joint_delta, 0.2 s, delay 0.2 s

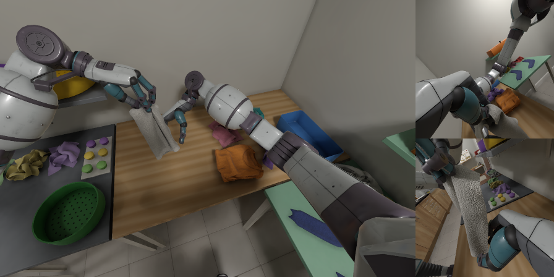R joints 66 16 -51 76 98 -98 -4, 583 75 167, -80 -2 -60, 17 95 -25, 35, tips 21 31 154, 30 87 154, 6 86 155. L joints 59 46 -28 110 109 -81 -45, 583 142 355, -1 -35 -94, 7 94 -35, 0, tips 22 -48 153, 31 -67 156, 6 -68 151. Torso joints 526. Base. Head -7 51. Camera 156 -9 694, 62 -8 -78, -12 -99 0

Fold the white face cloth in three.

R500500500500500500500487t500506500i500494500m500492500 L500500500500500500500500t504466484i496529487m500503499 B500500500
